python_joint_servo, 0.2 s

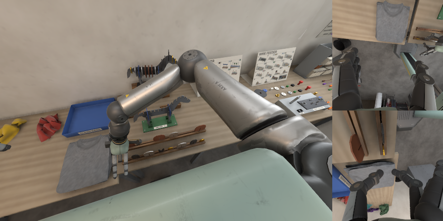R joints 91 -2 -110 103 -52 -2 13, 345 163 155, -11 30 -95, -99 -2 11, 18, tips 0 -19 145, 23 102 129, 0 17 147, -23 100 131. L joints 14 135 -4 125 -72 42 -146, 340 445 460, 0 0 -100, 0 -100 0, 126, tips 0 76 145, 23 -74 147, 0 -74 147, -23 -74 147. Torso joints 886. Base. Head -16 53. Camera 126 -19 754, 57 -17 -80, -28 -96 0
right.servo_j([1.586, -0.036, -1.915, 1.795, -0.906, -0.029, 0.225])
right.gripper.move(0.018)
right.move_thumb(0.000, -0.019, 0.145)
right.move_index(0.023, 0.102, 0.129)
right.move_middle(0.000, 0.017, 0.147)
right.move_ring(-0.023, 0.100, 0.131)
left.servo_j([0.250, 2.357, -0.072, 2.179, -1.254, 0.742, -2.543])
left.gripper.move(0.126)
left.move_thumb(0.000, 0.076, 0.145)
left.move_index(0.023, -0.074, 0.147)
left.move_middle(0.000, -0.074, 0.147)
left.move_ring(-0.023, -0.074, 0.147)
torso.move(0.886)
base.move(0.000, 0.000, 0.000)
head.move(-0.282, 0.931)

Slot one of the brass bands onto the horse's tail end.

right.servo_j([1.586, -0.040, -1.914, 1.793, -0.908, -0.029, 0.228])
right.move_ring(-0.023, 0.103, 0.128)
left.servo_j([0.255, 2.355, -0.078, 2.179, -1.255, 0.740, -2.547])
base.move(0.000, 0.000, -0.023)
head.move(-0.279, 0.930)
